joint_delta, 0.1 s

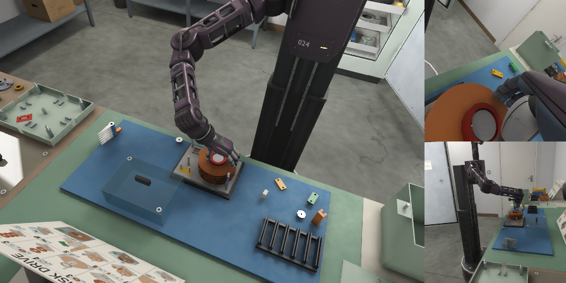R joints 55 47 -75 79 110 -68 -86, 452 -163 109, -3 4 -100, -25 97 5, 69, tips 2 -3 102, 17 78 106, 4 78 105, -10 78 102, -24 79 90. Torso joints 826. Base. Camera 987 -20 799, -63 -22 -74, -37 93 5

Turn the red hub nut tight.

R483527492585478537553502t511497500i500500500m500500500r500500500l500500500
